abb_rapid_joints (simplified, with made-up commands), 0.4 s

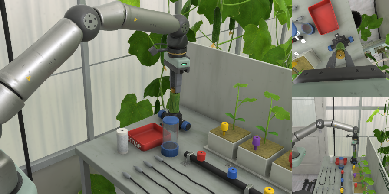R joints -11 56 -19 51 16 75 15, 726 32 156, 0 0 -100, 33 94 0, 27. Torso joints 581. Base. Camera -135 -781 653, 60 68 -41, 75 -66 0
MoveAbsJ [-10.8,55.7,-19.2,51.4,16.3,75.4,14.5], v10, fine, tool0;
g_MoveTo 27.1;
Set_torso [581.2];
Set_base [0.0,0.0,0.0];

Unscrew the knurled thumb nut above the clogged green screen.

MoveAbsJ [-6.7,54.6,-9.1,51.6,7.4,74.3,-32.8], v150, fine, tool0;
g_MoveTo 0.0;
